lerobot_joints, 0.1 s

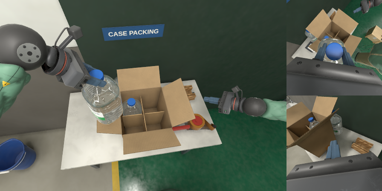R joints 118 74 -123 137 -125 23 40, 651 -215 337, 62 63 -47, 71 -70 0, 0. L joints 133 65 -102 108 -49 77 -24, 666 293 639, 19 -55 -81, -95 -32 0, 46. Torso joints 626. Camera 344 235 1014, 51 -15 -85, -24 -97 3
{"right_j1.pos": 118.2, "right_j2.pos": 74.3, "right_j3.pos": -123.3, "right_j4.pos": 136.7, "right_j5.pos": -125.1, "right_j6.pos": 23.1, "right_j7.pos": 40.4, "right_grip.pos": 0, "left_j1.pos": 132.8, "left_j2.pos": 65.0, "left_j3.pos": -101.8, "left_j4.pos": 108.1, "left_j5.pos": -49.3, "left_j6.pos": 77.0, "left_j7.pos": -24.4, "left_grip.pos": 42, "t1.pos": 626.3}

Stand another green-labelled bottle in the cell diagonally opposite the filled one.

{"right_j1.pos": 118.3, "right_j2.pos": 74.4, "right_j3.pos": -123.4, "right_j4.pos": 136.7, "right_j5.pos": -125.1, "right_j6.pos": 23.1, "right_j7.pos": 40.4, "right_grip.pos": 0, "left_j1.pos": 131.5, "left_j2.pos": 60.9, "left_j3.pos": -100.3, "left_j4.pos": 108.6, "left_j5.pos": -46.0, "left_j6.pos": 75.9, "left_j7.pos": -27.2, "left_grip.pos": 33, "t1.pos": 625.9}
